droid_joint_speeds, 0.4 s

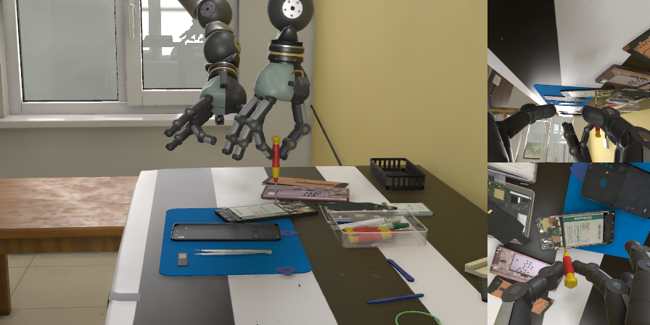R joints 88 -12 -112 76 -70 8 -19, 430 115 803, -9 -4 -100, -95 -31 10, 6, tips 0 -13 144, 23 78 145, 0 10 146, -23 78 145. L joints 76 80 -121 112 -29 24 -63, 348 263 786, 0 -71 -70, 100 0 0, 29, tips 0 25 129, 23 -102 129, 0 -22 131, -23 -103 129. Torso joints 728. Base. Camera 307 -1061 1051, 6 97 -22, 100 -6 0

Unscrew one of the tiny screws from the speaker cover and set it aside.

[-0.01, -0.01, -0.01, -0.01, 0.01, 0.00, -0.01, 1.00, 0.000, 0.000, 0.000, 0.000, 0.000, 0.000, 0.000, 0.000, 0.000, 0.000, 0.000, 0.000, 0.00, 0.00, 0.00, 0.00, 0.00, 0.00, 0.00, 0.77, 0.000, 0.000, 0.000, 0.000, 0.000, 0.000, 0.000, 0.000, 0.000, 0.000, 0.000, 0.000, 0.000, 0.000, 0.000, 0.000]
